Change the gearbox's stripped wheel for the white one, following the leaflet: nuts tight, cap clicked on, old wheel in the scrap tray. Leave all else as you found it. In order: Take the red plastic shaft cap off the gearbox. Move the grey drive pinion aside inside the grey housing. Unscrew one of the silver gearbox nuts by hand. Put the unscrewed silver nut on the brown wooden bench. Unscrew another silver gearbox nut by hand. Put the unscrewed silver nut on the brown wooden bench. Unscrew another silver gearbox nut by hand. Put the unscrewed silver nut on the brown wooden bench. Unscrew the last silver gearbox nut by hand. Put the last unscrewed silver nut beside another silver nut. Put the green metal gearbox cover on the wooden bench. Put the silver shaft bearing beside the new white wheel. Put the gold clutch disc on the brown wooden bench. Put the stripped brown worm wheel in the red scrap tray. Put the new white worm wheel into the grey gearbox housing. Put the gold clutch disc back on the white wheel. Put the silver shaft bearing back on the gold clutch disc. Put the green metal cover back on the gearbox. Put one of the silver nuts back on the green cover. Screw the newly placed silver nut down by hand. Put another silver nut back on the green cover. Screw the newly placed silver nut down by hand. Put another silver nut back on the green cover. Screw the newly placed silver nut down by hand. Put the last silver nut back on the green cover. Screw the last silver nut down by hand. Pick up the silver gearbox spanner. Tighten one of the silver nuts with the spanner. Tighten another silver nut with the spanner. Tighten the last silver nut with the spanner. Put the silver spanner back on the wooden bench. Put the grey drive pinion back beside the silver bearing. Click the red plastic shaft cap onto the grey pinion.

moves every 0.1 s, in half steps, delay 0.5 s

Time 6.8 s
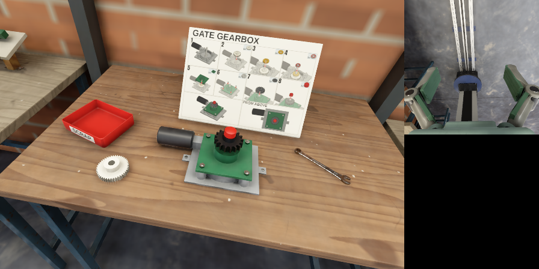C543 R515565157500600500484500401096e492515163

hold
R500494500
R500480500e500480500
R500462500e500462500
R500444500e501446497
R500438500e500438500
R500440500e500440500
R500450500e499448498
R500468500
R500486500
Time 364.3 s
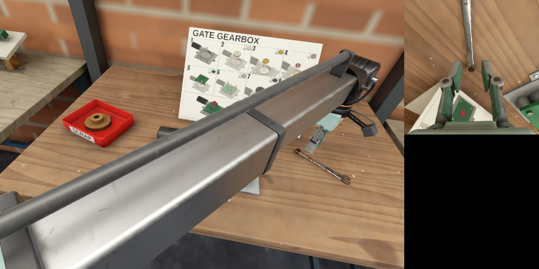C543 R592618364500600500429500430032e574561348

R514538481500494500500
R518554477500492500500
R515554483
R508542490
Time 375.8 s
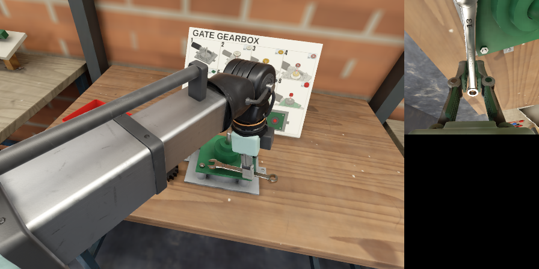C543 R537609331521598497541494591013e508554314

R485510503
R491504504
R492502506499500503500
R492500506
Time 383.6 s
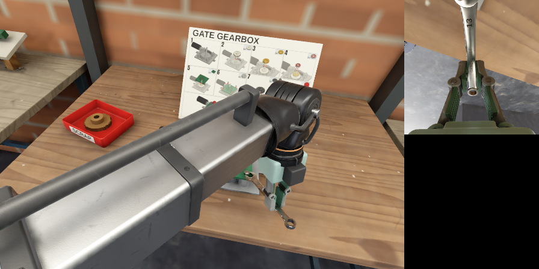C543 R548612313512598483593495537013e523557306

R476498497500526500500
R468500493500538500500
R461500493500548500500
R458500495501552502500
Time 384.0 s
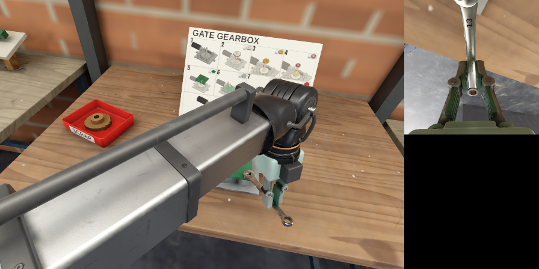C543 R547613315512598483593495536013e522557307

R456500496501552502500
R456500499501554502500
R455500505501554502500
R454500508501554502500
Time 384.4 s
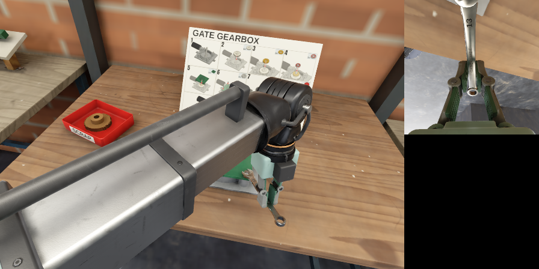C543 R543612314509598481598494518013e519556308

R456500511501554502500
R456500514501554502500
R457500518501554502500
R458500520501556502500
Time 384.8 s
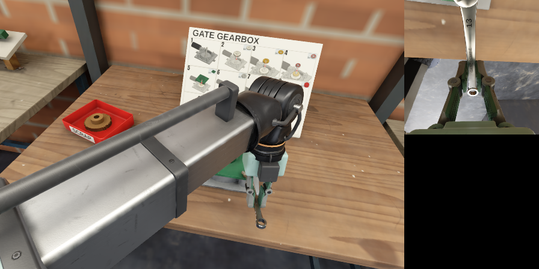C543 R536612314504598479599494489013e516556308

R458500524501556502500
R459500526501556502500
R462500529501556502500
R464500532501556502500
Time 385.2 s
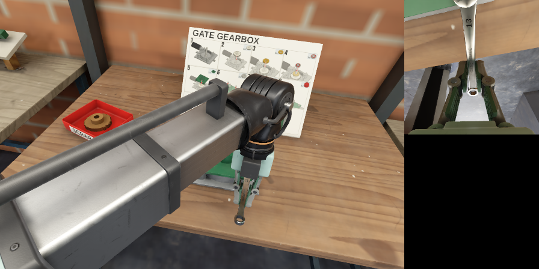C543 R529612315498598479592494461013e513556309

R466500536501556502500
R469500539501556502500
R470500541501556502500
R472500544503558501500
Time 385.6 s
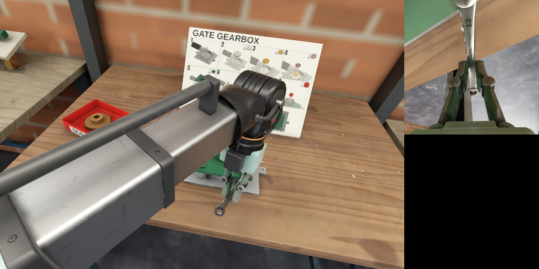C543 R524612318493598480579494439013e511556311

R476500546503558501500
R480500548503558501500
R484500550503558501500
R485500549503554501500
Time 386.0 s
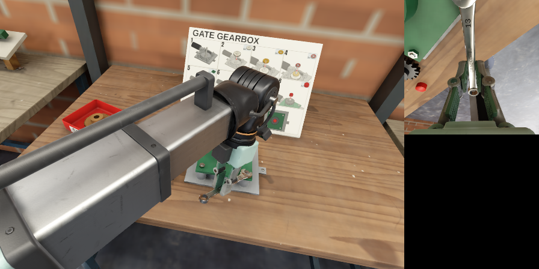C543 R519612323487598483558494419013e510556314

R491500540504542502500
hold
R496500519
hold
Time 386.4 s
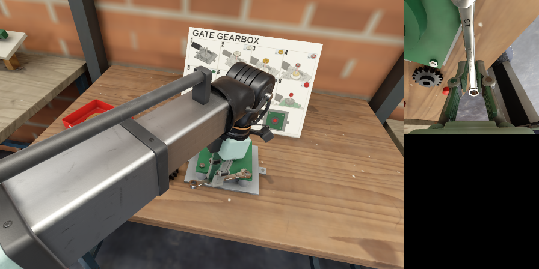C543 R516612328483598487532493406013e509557318

hold
hold
R500500500503490501500
R500500490503478501500
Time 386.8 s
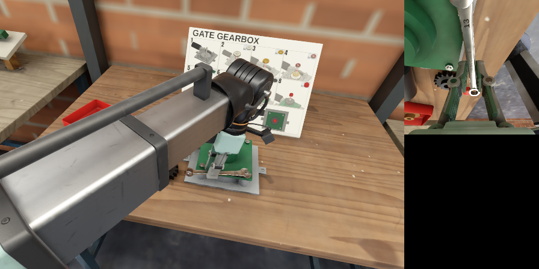C543 R515612333481598491513493401014e510557319

R495500486503478501500
R490500482
R481496484500492500500
R478490486
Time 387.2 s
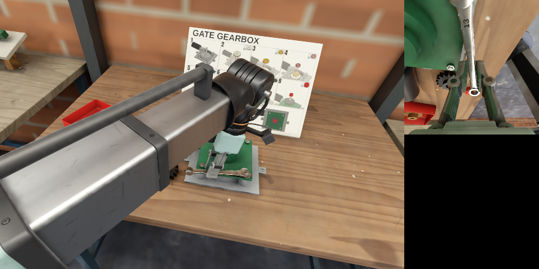C543 R515612333481598491515494401013e510557319

R478474486
R480458489500498500500
R483438500500492500500
R482418513500484500500
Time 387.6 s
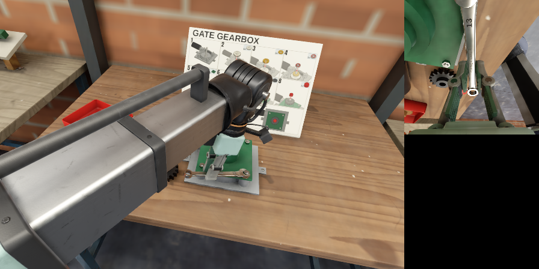C543 R513612331481598491523495403013e508556317

R476396529500472500500
R469386543500460500500
R465402551500448500500
R463432555500438500500
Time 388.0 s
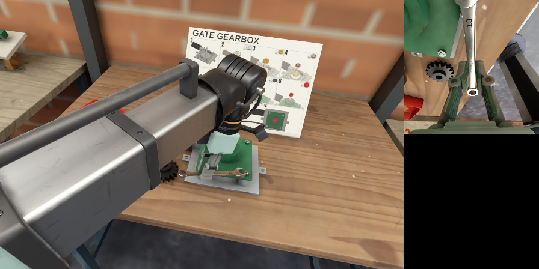C543 R510607329482598490524495403013e505552315

R465484551500434500500
R470532545500432500500
R478582535500436500500
R485612525500444500500
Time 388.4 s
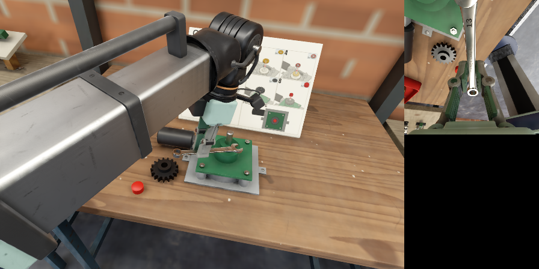C543 R506590335484598487542495410013e500537322

R490612514500456500500
R495594506500468500500
R498558501500480500500
R500530500
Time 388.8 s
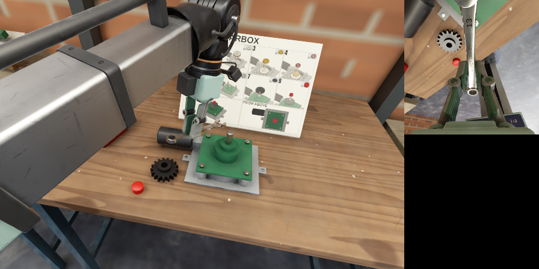C543 R501594343491598481575495434013e493539331

R500510500
hold
hold
R501510504
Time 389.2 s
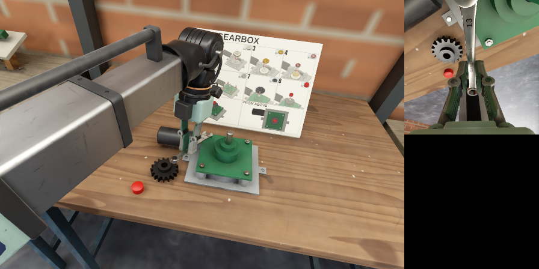C543 R500608344494598480585495448013e491552334

R502520510
R503522515
R504518517
R506510513
R507504510
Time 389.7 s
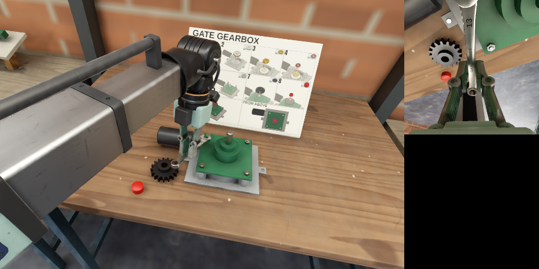C543 R500609344494598480586495449013e490554334

R507500507
R506500508
R504500509
R502500510
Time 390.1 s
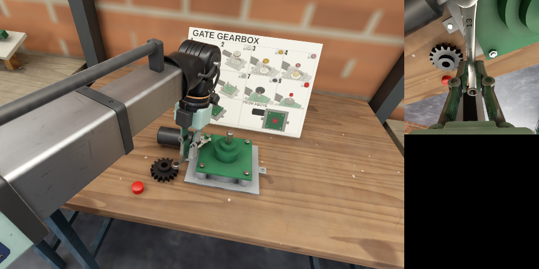C543 R500612346494598480586495449013e491556336

R502500513
R502500513500502500500
R498500511500506500500
R492500513500514500500
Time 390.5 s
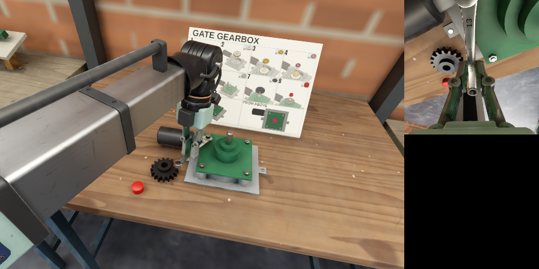C543 R501613347494598480586495449013e492557338

R481500515500526500500
R475500520500538500500
R471498525500548500500
R469498529501552502500
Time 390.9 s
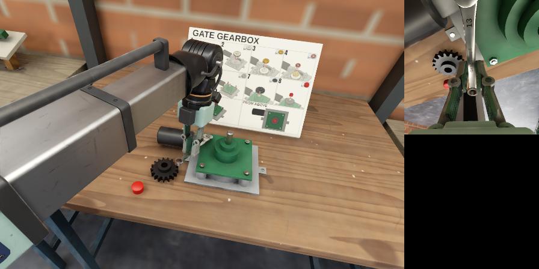C543 R502613349494598480585495448013e492557339

R471500532501554502500
R472500534503554501500
R475500537502554499500
R477500538502554499500
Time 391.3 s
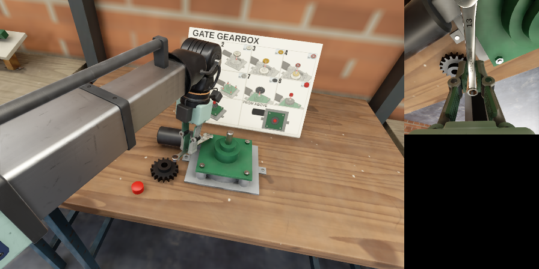C543 R498613352491598481575494434013e491557341

R480500541500554500500
R482500541501554502500
R486500544501554502500
R489500544503554501500
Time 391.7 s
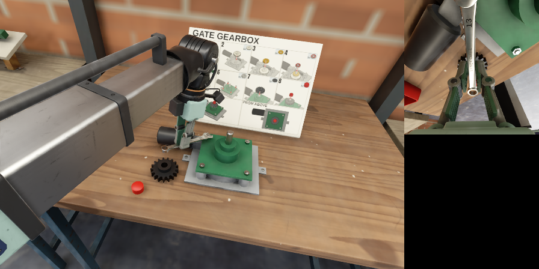C543 R494612357486598484556494417013e490557344

R493500546503556501500
R496500547502556499500
R500500549502556499500
R503500549502556499500
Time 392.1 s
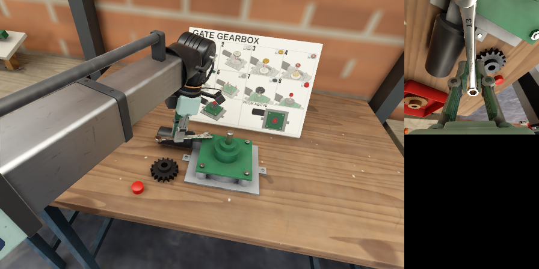C543 R491612364482598489526494404013e490557348

R505500550503556501500
R510500549503556501500
R514500549502556499500
R516500547502558499500
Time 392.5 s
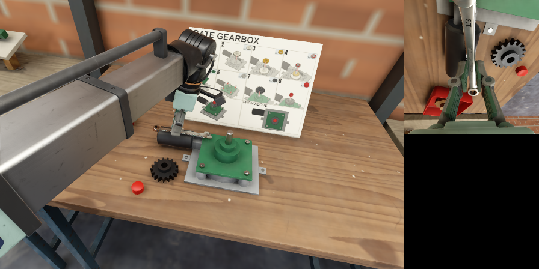C543 R490612370480598495497494400013e490557351

R520500547502558499500
R525500546502558499500
R529500546502558499500
R530500543502556499500
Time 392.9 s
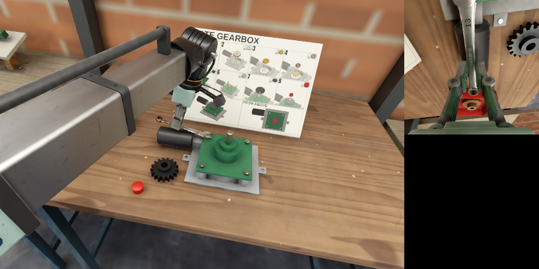C543 R491612376479598500472494404013e492557354

R526500533503542498500
hold
hold
hold
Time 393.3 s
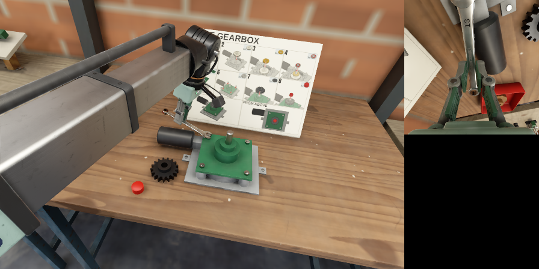C543 R494612383480598506443493418013e494557357

hold
R501500502502490499500
R491500494502478499500
R487500495502478499500
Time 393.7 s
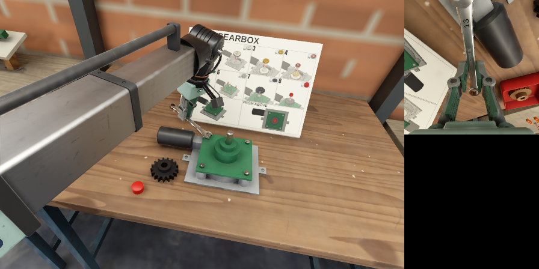C543 R496612385481598509431493428014e495557358

R481498496502484499500
R475496503
R474490508
R474476508
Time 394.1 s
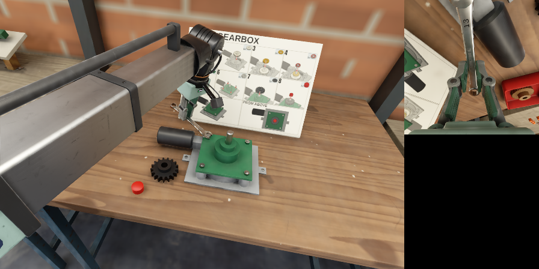C543 R496613386481598509432494427013e495557358

R483462507
R513454498
R552456488499502498500
R599462478
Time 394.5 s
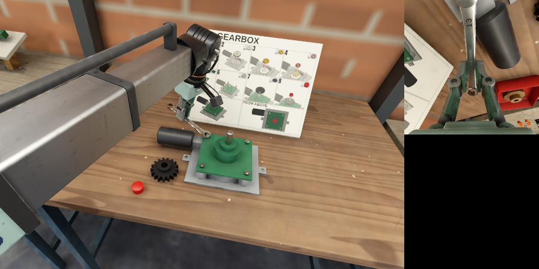C543 R492612386481598508438495421013e492556358

R635472470498504497500
R656484465495504493500
R665492461496504491500
R668500461495504489500
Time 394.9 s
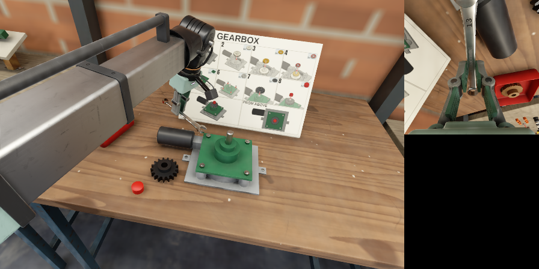C543 R491607386481598508439495421013e492551359

R670508460495504489500
R668516461495506489500
R668524461495506489500
R665530461494506487500
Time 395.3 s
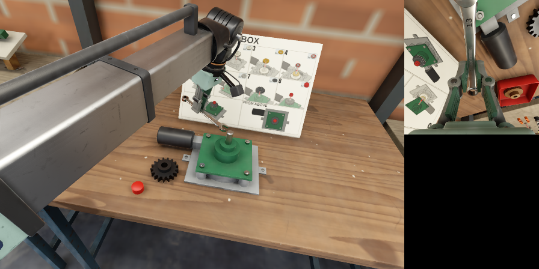C543 R515602381484598507437495423013e511547355

R665538461494506487500
R664546462495506489500
R661552461495506489500
R659558463496504491500
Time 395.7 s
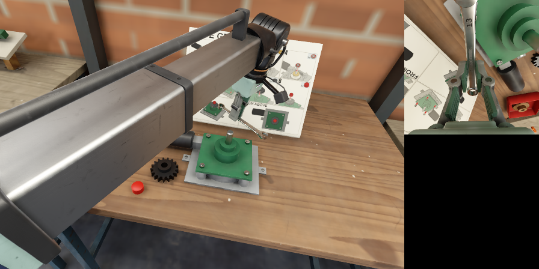C543 R539604375489599505435497424013e533549352

R652564463496504491500
R632568469
R607566475
R567558485
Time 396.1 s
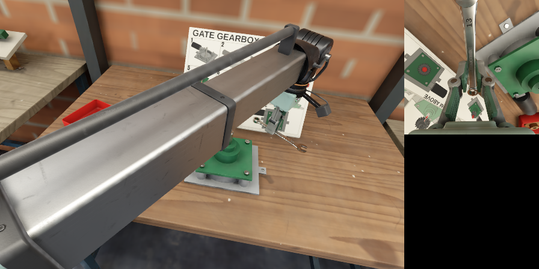C543 R565610369495600502432498427013e554554349

R533550492499500498500
R512536496
R503526498
hold
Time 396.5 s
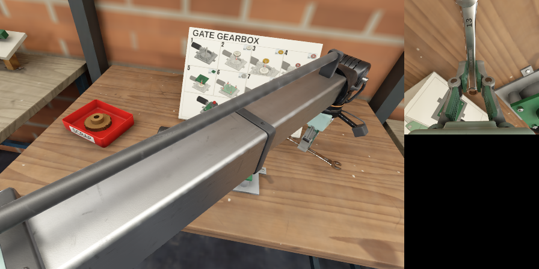C543 R589620363499600501430500428013e573564346

hold
hold
R500502500500500500515
hold
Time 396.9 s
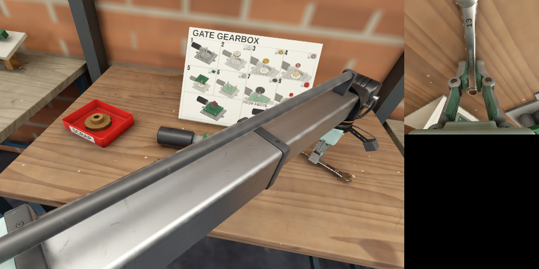C543 R595628361500600500430500428013e576570345

hold
hold
hold
hold
R500498500
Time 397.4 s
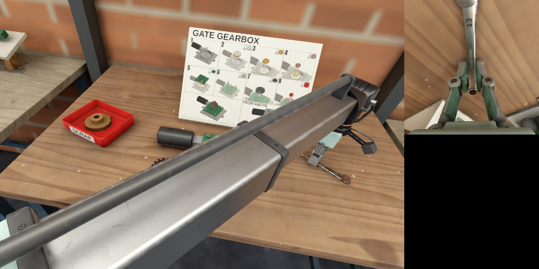C543 R595629361500600500430500428013e577571345

R500484500
R497464499500500500527
R482440498500496500500
R461422496500488500500
R427410490500474500500
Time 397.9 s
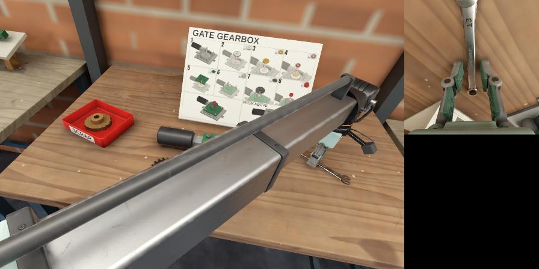C543 R595629361500600500430500428028e576571345

R398404483500462500500
R374408480500446500500
R361414479500436500500
R355424477500424500500
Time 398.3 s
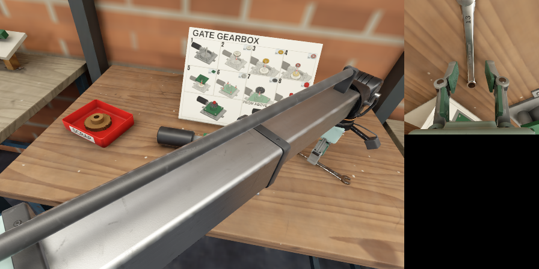C543 R592620361500600500433500426055e574564345

R349432476500414500500
R346442475500406500500
R342448476500402500500
R342458476498398501500
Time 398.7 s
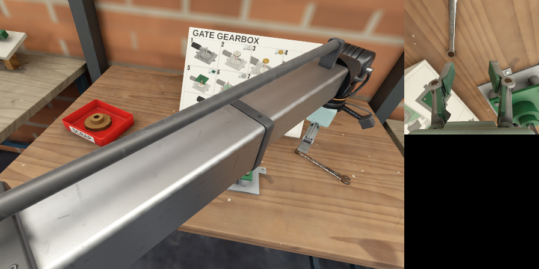C543 R575607358500600500453500412055e557550341

R339464475498396501500
R336474475498394501500
R335486473500396500500
R335500473500398500500
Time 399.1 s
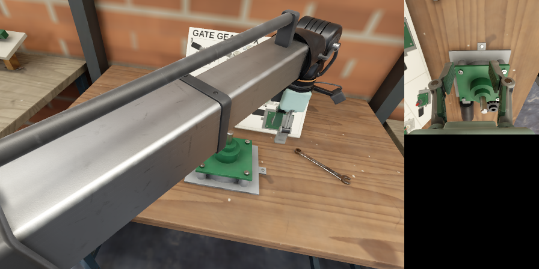C543 R551597355500600500501500400055e534542336

R338514474500404500500
R342536476498410501500
R350558477499418503500
R370586481499430503500
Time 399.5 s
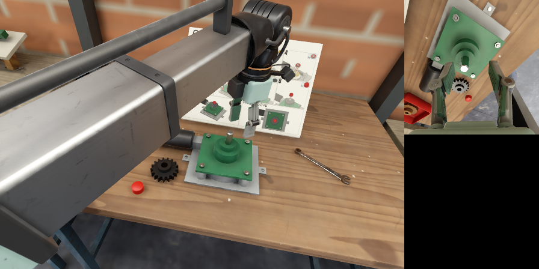C543 R521592351501600500561500421055e509538331

R395606483501442502500
R429608489500456500500
R458594492500468500500
R481562496
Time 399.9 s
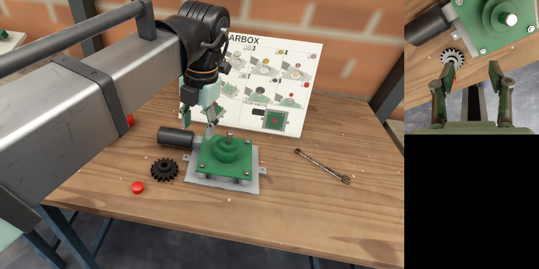C543 R499596347501600500589499455055e486542326

hold
hold
hold
hold
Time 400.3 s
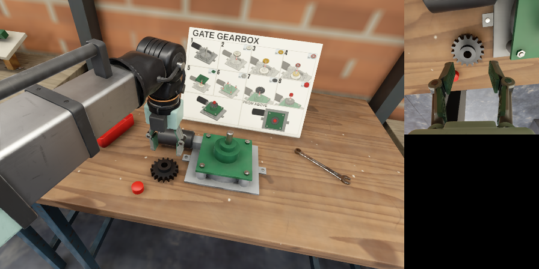C543 R485614345501600500599499483055e473556323

R500518500
R502534499
R500544500
R500542500
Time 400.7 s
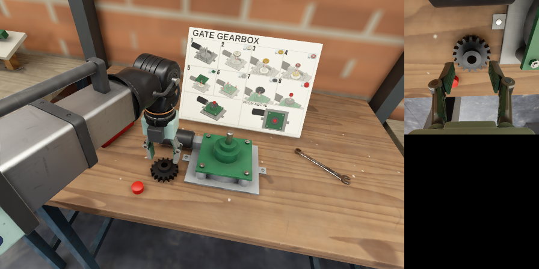C543 R484616345500600500599500485055e473559323

R500532500
R500522500500500500460
R500512500500500500460
R500504500500500500460
R500502500500500500460
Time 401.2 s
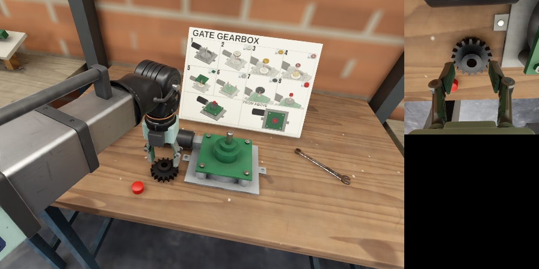C543 R484622345500600500599500485055e473564323

R500500500500500500464
hold
R500498500
R500488500
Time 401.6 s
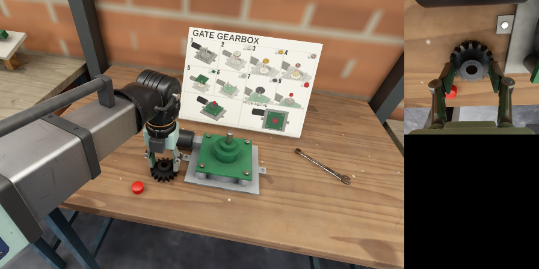C543 R484625345500600500599500485043e473566323

R503476501
R508454502
R519432504
R537404508
R555384513
R572374516
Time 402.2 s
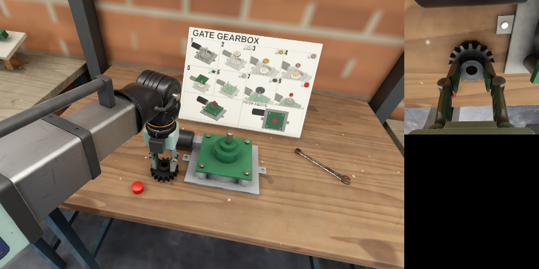C543 R484624345500600500599500485036e473565323

R586376518
R600386521
R614400523
R625428525
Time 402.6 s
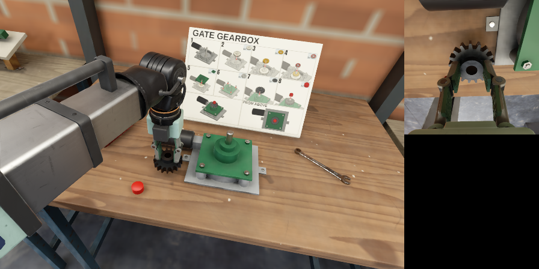C543 R489611346500600500599500485036e477554324

R629458528
R612490525
R586510518500500500500
R553514510
